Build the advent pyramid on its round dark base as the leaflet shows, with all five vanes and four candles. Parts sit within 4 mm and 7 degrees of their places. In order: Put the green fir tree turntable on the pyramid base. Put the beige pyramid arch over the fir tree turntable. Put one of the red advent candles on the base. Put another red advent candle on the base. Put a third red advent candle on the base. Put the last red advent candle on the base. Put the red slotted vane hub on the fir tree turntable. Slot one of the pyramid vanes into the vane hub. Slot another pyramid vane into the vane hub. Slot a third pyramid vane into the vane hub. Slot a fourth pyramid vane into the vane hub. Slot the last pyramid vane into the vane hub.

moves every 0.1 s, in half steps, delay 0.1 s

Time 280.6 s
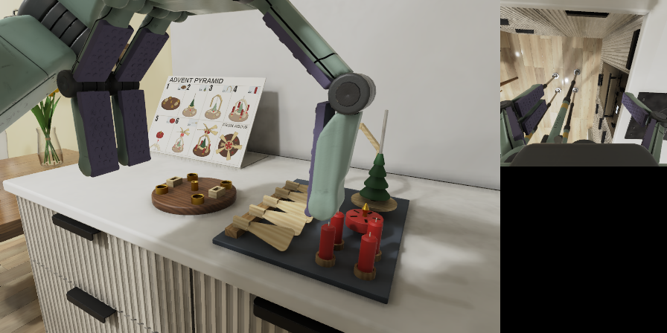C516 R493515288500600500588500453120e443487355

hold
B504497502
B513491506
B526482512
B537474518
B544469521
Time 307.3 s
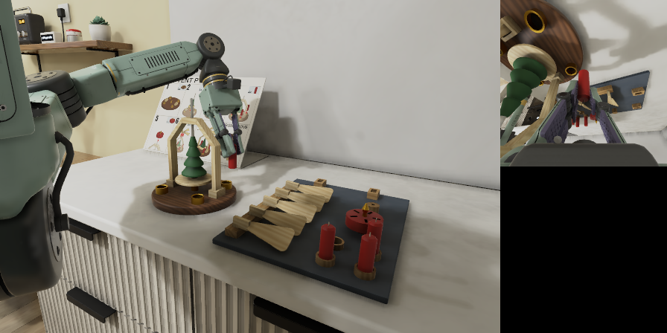C516 R484541425528588461582500558018e406511385

R409514515e450484469
R429516504e456490472
R456514495e471496482
R475512493e480506489
Re491506496
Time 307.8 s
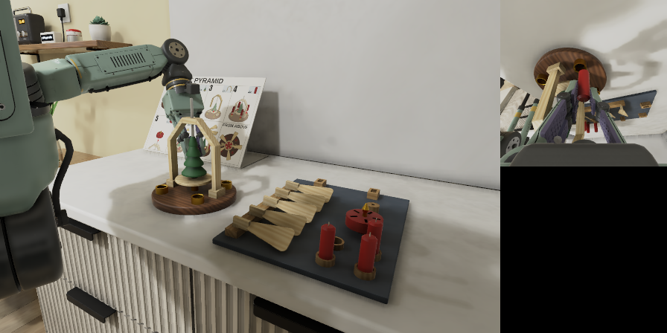C516 R466544427528588461581500558018e397509379

R497502499
hold
hold
R502502499
R502506499
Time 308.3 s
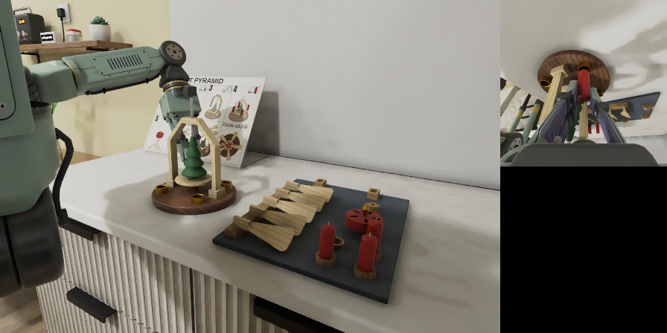C516 R465545427528588461582500558018e396510379

R500514500
R500520500
R500522500
R500522500
R501514502
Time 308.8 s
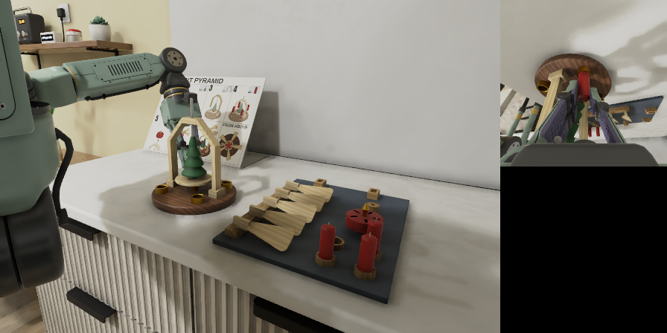C516 R465550427528588461582500558018e395513379

hold
hold
R500502500500500500512
hold
hold
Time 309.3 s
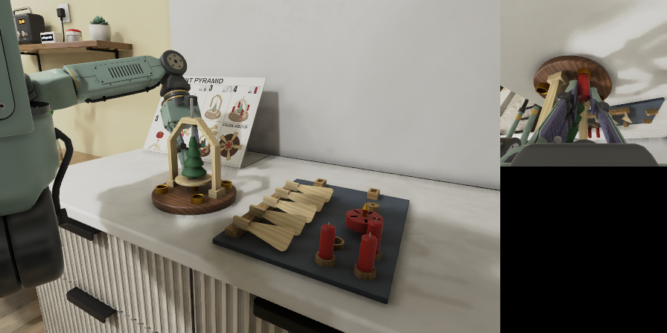C516 R465551427527588461582501558022e395513379

hold
R500500500
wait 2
R499492503
R497480506
R494462510
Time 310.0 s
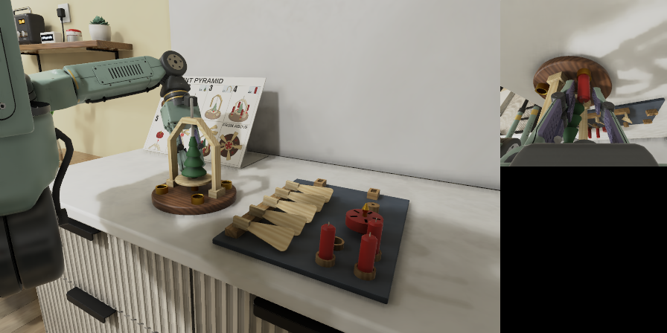C516 R465550427527588461582500558030e395513379

R497450515
R512446521
R534454524
R566468511e556474519
R590482493e554480518
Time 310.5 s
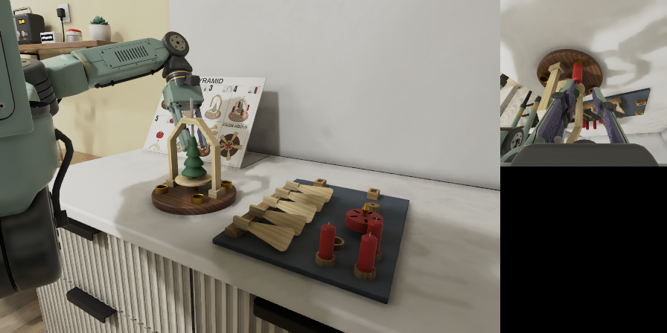C516 R469537432528588460582500558030e406506383

R603492471
R607498453
R600502441504496502500
R594502431506492506500
R574504419510486513500e506460485
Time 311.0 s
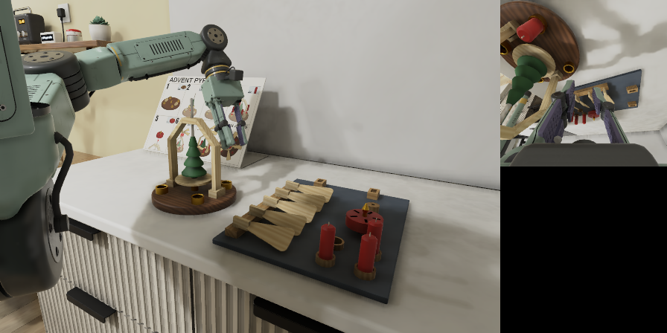C516 R496536422526589462581501559030e415503386

R559506405515478522500e499458482
R546508394518472527500e501482493
R541508390520472528500e515500506
R539510386522470531500e538498511
R537508387520470532500e559478506
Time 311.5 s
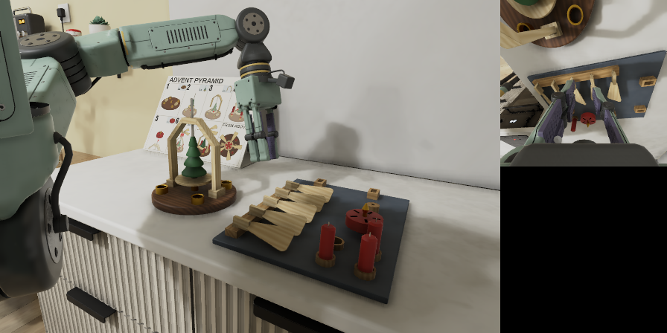C516 R509538398514597479567507574030e417498384

R539506386520470532500e579472506
R536506390519470530500e596480508
R538508389519470530500e611480501
R538508389519470530500e626476491
R537506394519470529500e627484485
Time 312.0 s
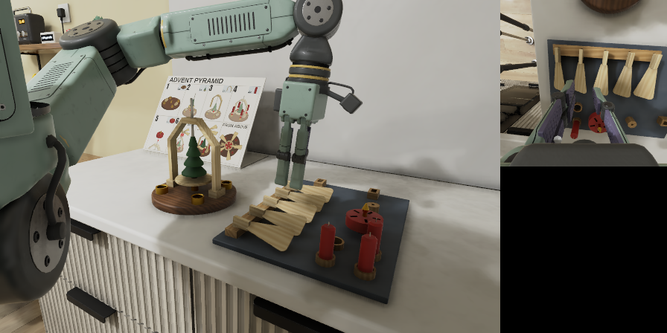C516 R520540365485599500540506591030e446491385

R533506403518474527500e622492479
R522504430514480520500e590492477
R514502455507488512500
R507500480503494505500
hold
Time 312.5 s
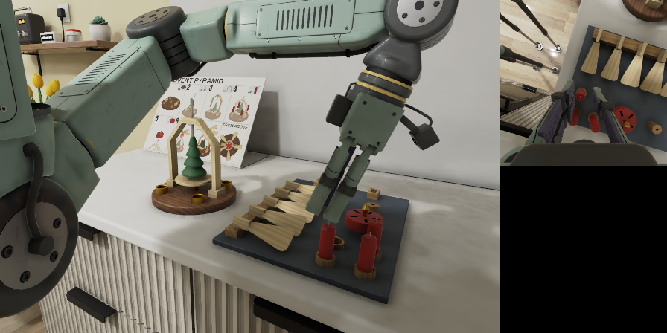C516 R527541346466594508522500597030e466488380

hold
hold
R498526501497500499506
R499550498
R500556500
